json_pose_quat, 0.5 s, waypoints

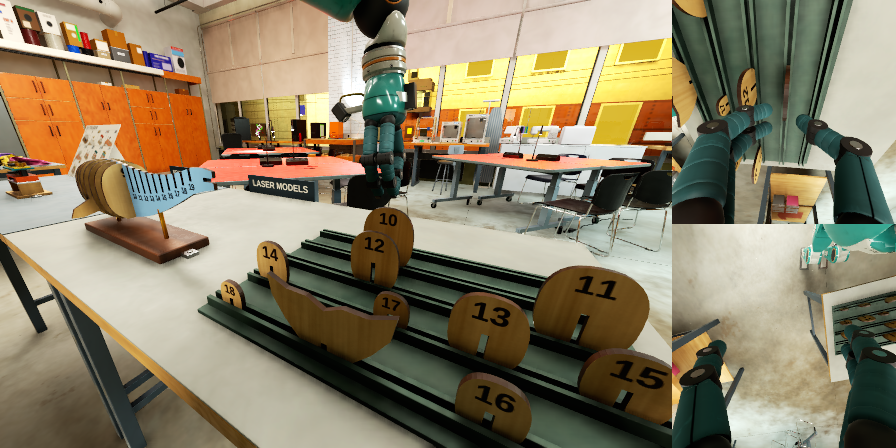R 291 -329 1333, 0 0 -100, 0 100 0, 126, tips 0 -75 146, 12 74 147, -12 74 147. L 517 248 990, -1 -15 -99, 98 19 -4, 26, tips 0 22 145, 12 -21 146, -12 -21 147. Base. Head 41 20. Camera 178 61 1064, 71 62 -34, 66 -75 0
{"right": {"position": [0.291, -0.329, 1.333], "rotation": [0.002, 0.000, 1.000, -0.001], "gripper": 0.126, "thumb": [0.000, -0.075, 0.146], "index": [0.012, 0.074, 0.147], "middle": [-0.012, 0.074, 0.147]}, "left": {"position": [0.517, 0.248, 0.990], "rotation": [0.043, 0.632, 0.772, -0.062], "gripper": 0.026, "thumb": [0.000, 0.022, 0.145], "index": [0.012, -0.021, 0.146], "middle": [-0.012, -0.021, 0.147]}, "base": [0.000, 0.000, 0.000], "head": [0.719, 0.349]}

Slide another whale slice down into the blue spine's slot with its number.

{"left": {"position": [0.517, 0.250, 0.962], "rotation": [0.047, 0.638, 0.766, -0.063], "gripper": 0.016, "thumb": [0.000, 0.017, 0.145], "index": [0.012, -0.015, 0.146], "middle": [-0.012, -0.014, 0.147]}, "head": [0.718, 0.349]}
